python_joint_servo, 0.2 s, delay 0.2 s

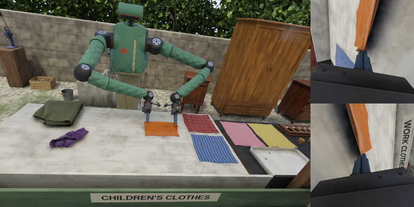R joints 77 7 -113 106 24 -87 25, 669 188 851, 73 0 -68, 68 0 73, 2. L joints 48 75 -83 123 10 -48 -9, 670 410 851, 73 -1 -68, -68 0 -73, 2. Torso joints 762. Base. Camera 1654 65 1565, -86 14 -48, 9 99 12
right.servo_j([1.345, 0.124, -1.977, 1.846, 0.418, -1.521, 0.428])
right.gripper.move(0.002)
left.servo_j([0.840, 1.302, -1.446, 2.142, 0.173, -0.843, -0.153])
left.gripper.move(0.002)
torso.move(0.762)
base.move(0.000, 0.000, 0.000)

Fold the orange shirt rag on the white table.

right.servo_j([1.312, 0.097, -2.024, 1.874, 0.352, -1.591, 0.494])
right.gripper.move(0.000)
left.servo_j([0.780, 1.327, -1.479, 2.177, -0.006, -0.844, -0.025])
left.gripper.move(0.000)
